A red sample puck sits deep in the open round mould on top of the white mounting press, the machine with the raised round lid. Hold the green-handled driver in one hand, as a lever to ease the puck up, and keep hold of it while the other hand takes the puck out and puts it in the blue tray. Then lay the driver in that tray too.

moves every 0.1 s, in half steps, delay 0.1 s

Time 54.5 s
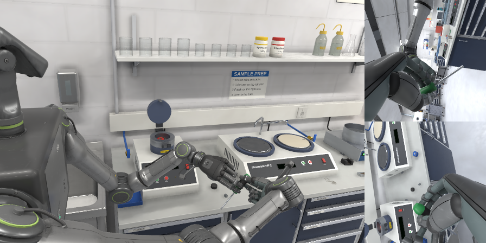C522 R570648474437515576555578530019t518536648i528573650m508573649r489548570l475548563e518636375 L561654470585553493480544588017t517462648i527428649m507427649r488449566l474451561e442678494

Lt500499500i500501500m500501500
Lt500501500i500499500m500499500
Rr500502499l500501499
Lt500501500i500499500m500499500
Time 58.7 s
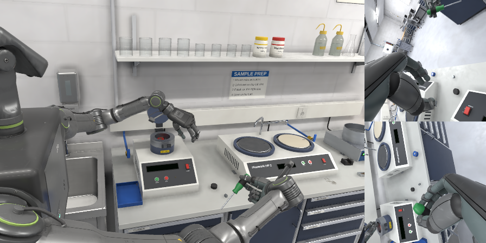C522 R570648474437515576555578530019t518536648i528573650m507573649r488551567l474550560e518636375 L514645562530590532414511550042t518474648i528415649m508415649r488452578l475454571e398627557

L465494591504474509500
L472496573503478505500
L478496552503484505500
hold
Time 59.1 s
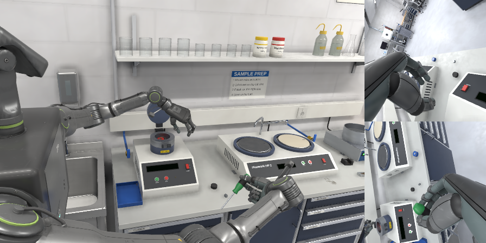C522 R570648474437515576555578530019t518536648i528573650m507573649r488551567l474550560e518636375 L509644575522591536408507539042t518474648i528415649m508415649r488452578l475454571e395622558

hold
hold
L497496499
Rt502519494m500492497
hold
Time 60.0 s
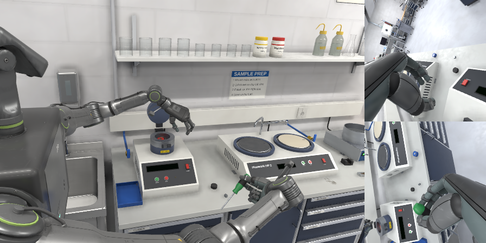C522 R570648474437515576555578530019t518536648i528573650m507573649r488551567l474550560e518636375 L508644577521591537407506537043t518475648i528413650m507416649r488452578l475454571e395622559

Lt500529501i495470501m499531463
Lt501532498i494470498m500527453
Lt501523497i493481496m501512463
Lt500511497m501502478
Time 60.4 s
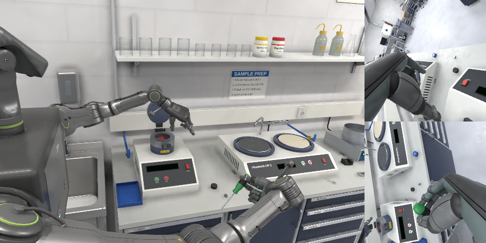C522 R570648474437515576555578530019t518536648i528573650m507573649r488551567l474550560e518636375 L508644577521591537407506537077t518509648i521379649m507448599r488452578l475454571e395622559

Lm500500490
Lm500500494
L496496497499498498500t500494501i499502500
L492494502498488496500t500490501i499505501m500500499
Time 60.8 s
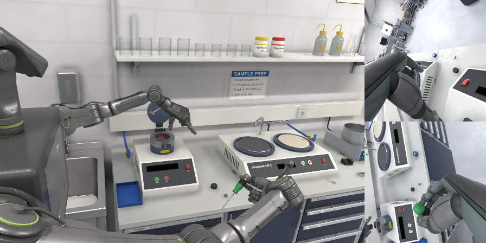C522 R570648474437515576555578530019t518536648i528573650m507573649r488551567l474550560e518636375 L508644577521591537407506537081t518511647i518377648m507448588r488452578l475454571e395622559

L486490507496476495500t500488501i500508501
L475486514491458495500t500489500i500509501
L469482519488444493500t500490500i500510500
L465480525485434492500t500489500i500510500
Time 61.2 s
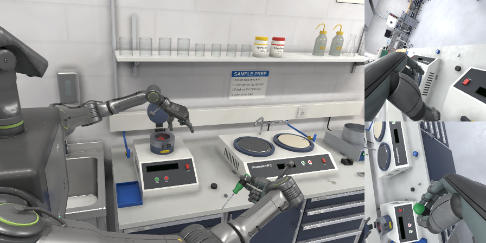C522 R570648474437515576555578530019t518536648i528573650m507573649r488551567l474550560e518636375 L506643579516592536402509520060t518496648i518389649m507448588r488452578l475454571e391620559

L462482527484430490500t500489500i500510500
L463484529484428490500t500489500i500510500
L463486529484426490500t500490500i500511500
L461490529484426490500t500490500i500511500
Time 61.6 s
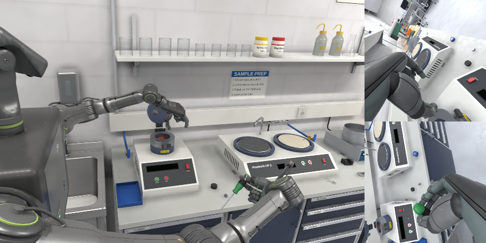C522 R570648474437515576555578530019t518536648i528573650m507573649r488551567l474550560e518636375 L500641584508594533403515482040t518483648i518402649m507448588r488452578l475454571e388617560

L462492531484424490500t500491500i500511500
L459498530485424492500t500501500i500502500
L459502530485424492500t500494499i500508499m500500498r500500498l500499498
L459508530485426492500t499500500i500503500m501500500r499500500l500499500
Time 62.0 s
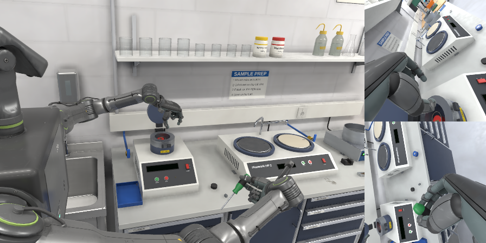C522 R570648474437515576555578530019t518536648i528573650m507573649r488551567l474550560e518636375 L494641589501597526418516445030t518477648i518410649m507448588r488452578l475454571e388617560

L460512532485426492500t500499500i500502500
L460516532485426492500t501493499i501508499m500500499r500500499l500500499
L459520530483424492500t501500500i500501500m499500501r500500501l500501500
L459524530483424492500t500496500i500504500m499500500r501500500
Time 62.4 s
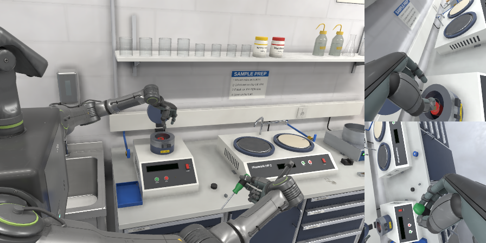C522 R570648474437515576555578530019t518536648i528573650m507573649r488551567l474550560e518636375 L488644594498598517446513417021t518472647i519418649m507448587r488452578l474453570e392621559

L459528530483426492500t499503501i499497501m500500501r500500501
L460530528485430492500
L462530527486434493500t500502500
L464528523488442493500
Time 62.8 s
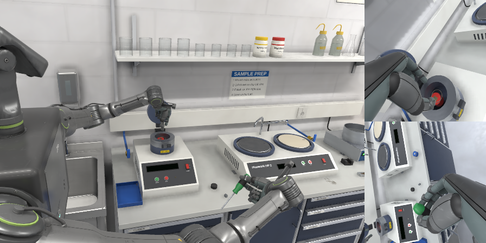C522 R570648474437515576555578530019t518536648i528573650m507573649r488551567l474550560e518636375 L482648598498600508481507402025t518474648i518415650m508448588r488452578l474454571e396624558

L469524519489448494500
L474518515491458495500
L480514509492466497500
L487510506
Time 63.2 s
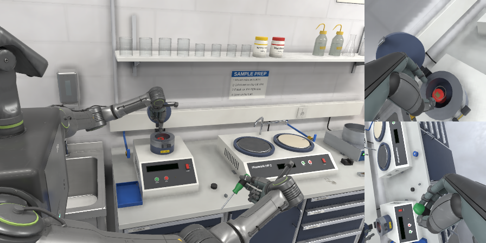C522 R570648474437515576555578530019t518536648i528573650m507573649r488551567l474550560e518636375 L478652601500600502506502400025t518474648i518415650m508448588r488452578l474454571e399626557

L492504502
hold
hold
hold
hold
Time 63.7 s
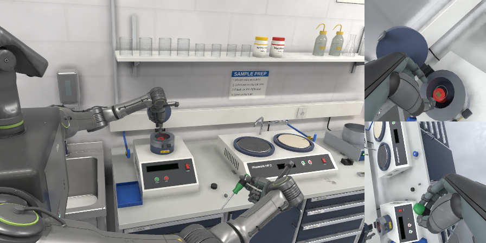C522 R570648474437515576555578530019t518536648i528573650m507573649r488551567l474550560e518636375 L478653602500600500511500401025t518474648i518415650m508448588r488452578l474454571e399627557

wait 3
L497514495
L497532495
L498548492
L499554494
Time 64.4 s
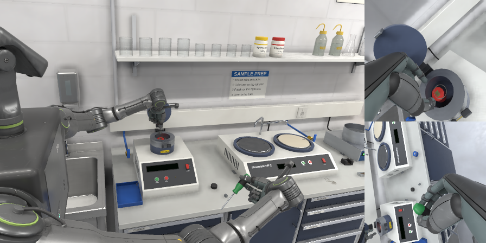C522 R570648473437515576555578530019t518536648i528573650m507573649r488551567l474550560e518636375 L478657601500600500511500401025t518474648i518415650m508448588r488452578l474454571e399629556

L499550494
L498542496
L498534496
L496528497
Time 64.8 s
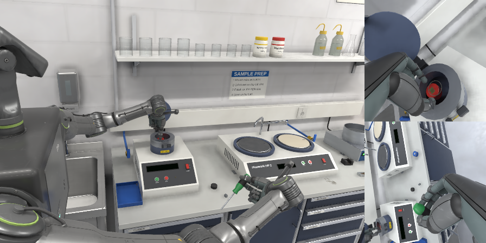C522 R570648474437515576555578530019t518536648i528573650m507573649r488551567l474550560e518636375 L478664601500600500511500401023t519472648i518415650m508448588r488452578l474454571e399634554

L496524495
L496522495t499502501i500501500
L497522495t498503501
L497522495t498503501i500502500
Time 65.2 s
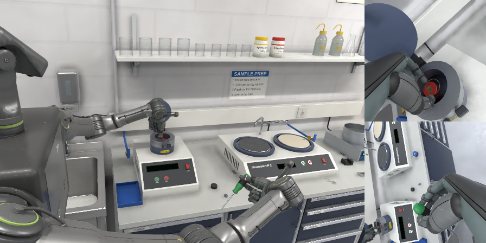C522 R570648474437515576555578530019t518536648i528573650m507573649r488551567l474550560e518636375 L478667601500600500511500401019t519468648i518415650m508448588r488452578l474454571e399636553

L497524495
L497528495t498506501i500502500
L497530495t498507501
L497532495t499501500i500506499
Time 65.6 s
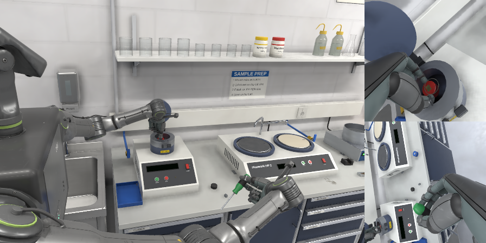C522 R570648473437515576555578531019t518536648i528573650m507573649r488551567l474550560e518636375 L478668601501600501511501401017t518467647i518415650m508448588r488452578l474454571e399636553

Lt500492498i501513497m500500498r500500498l501499498
Lt502484496i503521495m500500496r500500496l501499497
Lt502481495i503524493
Lt502482495m500500496r500500496l501499497
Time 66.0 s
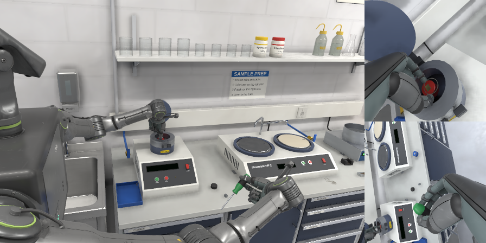C522 R569648473437515576555578531019t518536648i528573650m507573649r488551567l474550560e518635375 L478668601501600501511501401016t518465647i518415650m508448584r488452575l475453568e399637553

Lm500500496r500500497l501499497
Lm500500496r500500497
Lm500500496r500499497l500500497
hold
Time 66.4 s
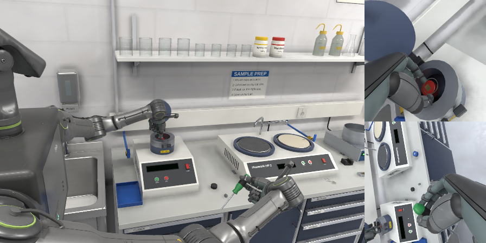C522 R569648473437515576555578531019t518536648i528573650m507573649r488551567l474550560e518635375 L478668601501600501511501401016t517465647i517416649m508448580r488452572l475452565e399637553

Lm500500496r500499497l500500497
hold
L494526496t502487497i503518496
L494512496t501495499i501506499m500500501r500500501l500500501
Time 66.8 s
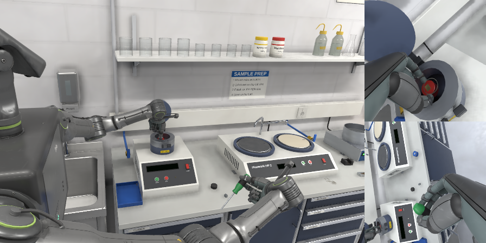C522 R569648473437515576555578531019t518536648i528573650m507573649r488551567l474550560e518635375 L478668601501600501511501401016t518465647i517415649m508448576r489451569l475452562e399637553

L494498496t500501500i500499500m500500502
L496492495m500500502
L496484495t500502500i500499500
L496474495t500502500i500499500
L495464494t500503500i500497500
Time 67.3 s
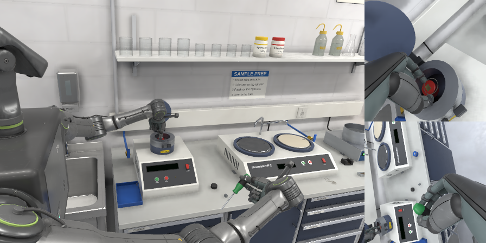C522 R570648474437515576555578530019t518536648i528573650m507573649r488551567l474550560e518636375 L478668601500600500511500401018t518467647i518414650m508448578r489451570l474452563e399636553

L495450494
Rt504519494i499489497m499491496 L497444495t500505501i500499500m500500504r500500502l500500502
L498440496t500505501i500502500m500500507r500500504
L499442498m500500507r500500505l501503504
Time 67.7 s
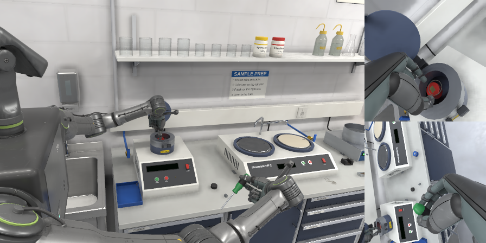C522 R570648473437515576555578530019t518536648i529573650m507573649r488551567l474550560e518636375 L477661601500600501511501401023t517471647i517412650m508448580r489451571l474452564e399631555

L499450498m500500506r499500504l501502504
L496458497m500500503
Lm500500503r500500502l500500502
Lr500500502l500500502
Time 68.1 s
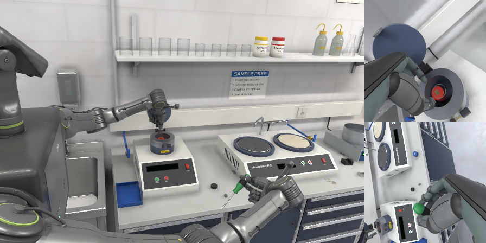C522 R570648474437515576555578530019t519536648i529573650m507573649r488551567l474550560e518636375 L478654601500600501511500401024t517473648i518414650m508449587r488451576l475454568e400627557

Lt500501500
Lr500501502
Ll500499501
hold
L498500496t501500500
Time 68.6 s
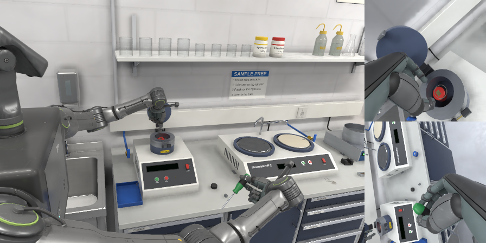C522 R570648474437515576555578530019t519536648i529573650m507573649r488551567l474550560e518636375 L478653601500600500511500401025t517474648i518414650m508449588r488452579l474454571e400627557

L498514496
L498532496
Rt502519494 L499546498
L499552498
L499548498
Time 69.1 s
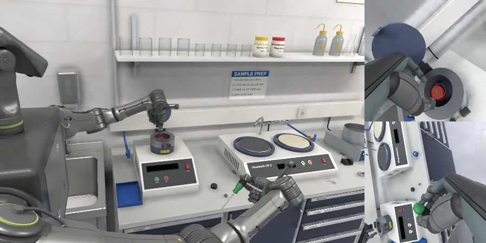C522 R570648474437515576555578530019t519536648i529573650m507573649r488551567l474550560e518636375 L478658601500600500511500401025t518474648i518414650m508449588r488452579l474453571e399631555

L498542496
L498534496
L498528496i500501500
L498524496
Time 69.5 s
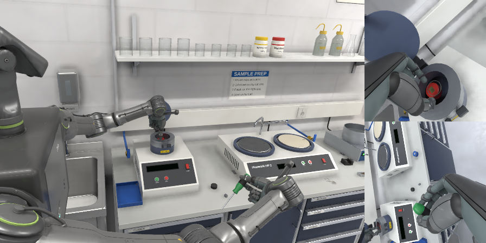C522 R570648474437515576555578530019t518536648i529573650m507573649r488551567l474550560e518636375 L478665601500600500511500401023t519472648i518414650m508449588r488452579l474453571e399635554

L498522496i500502499
L497522495t499503501i500502500
L497522495t499502501i500502500
L498524492t499500500i501504499m500499499r500500499
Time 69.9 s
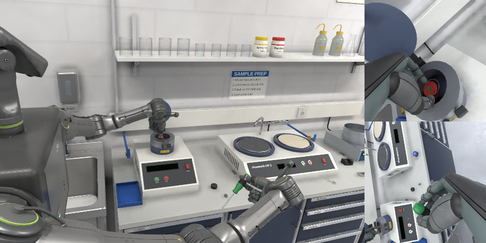C522 R570648474437515576555578530019t518536648i529573650m507573649r488551567l474550560e518636375 L478668602500600500511500401018t518468647i518416649m508449588r488452579l474453571e399636553

L497526495t500498500i501507499m500500496r500500496l501500497
L497530495t500501500i501505499
L498530496t500501500i500506499m500500496r500500496l501499497
Lt500496499i501510498m500500496r500499497l500499497
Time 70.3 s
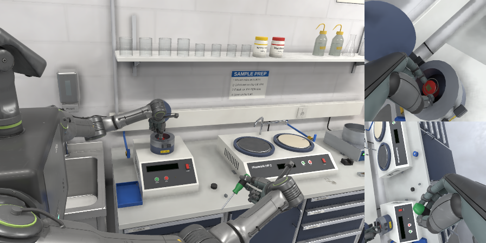C522 R569648473437515576555578531019t518536648i529573650m507573649r488551567l474550560e518635375 L478668601501600501511501401016t518466647i518416649m508449585r488453575l475453568e399637553

L497530495i501511498r500499497
Lt501494499i502512498m500499497l500499498
Li502513497m500499498r500499498l500499498
Lt501492498i502514497m500499498r500499498
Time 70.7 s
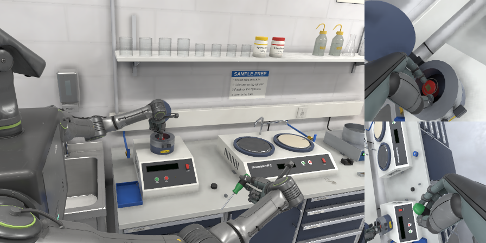C522 R569648473437515576555578531019t518536648i529573650m507573649r488551567l474550560e518635375 L478668601501600501511501401016t517466647i518416649m508447580r488451571l474451564e399637553

Li502516497m500500498
Lt501490498r499499498l500500499
Lt502489498i503518496m500500498l500500498
L496526495t502492498i502514497m500500499r500499499l500500499
L496512495t500497499i500505499m500500501r501500500
L496500495t500501500i499500500m500500501r501501501l500500501
Ri497488496 L497492495i500499500r500501501
